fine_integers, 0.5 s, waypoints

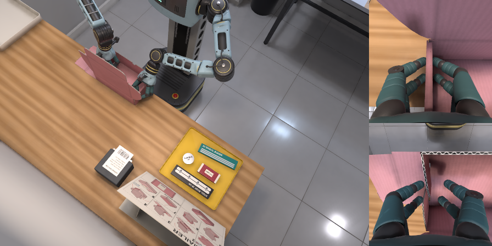R 475 -104 48, 6 -5 -100, -2 100 -5, 36, tips 18 -19 130, 19 33 131, -19 23 130, -19 -24 130. L 518 125 34, 72 1 -69, 1 -100 0, 5, tips 19 8 129, 19 -13 129, -19 -14 128, -19 14 128. Base. Camera 972 565 1215, -37 -14 -92, -57 82 10
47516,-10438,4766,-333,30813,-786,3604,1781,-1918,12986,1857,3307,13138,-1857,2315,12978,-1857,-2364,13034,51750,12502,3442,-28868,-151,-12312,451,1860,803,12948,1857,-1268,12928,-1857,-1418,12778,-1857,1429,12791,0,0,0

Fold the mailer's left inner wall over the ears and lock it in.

46565,-14058,10285,-6541,29705,3039,9089,1879,-5337,13067,1857,5472,13109,-1857,5389,13060,-1857,-5351,13091,51940,12622,2510,-28744,-209,-12464,0,1815,131,12693,1857,-211,12534,-1857,-1320,12777,-1857,1394,12778,9,-5,0
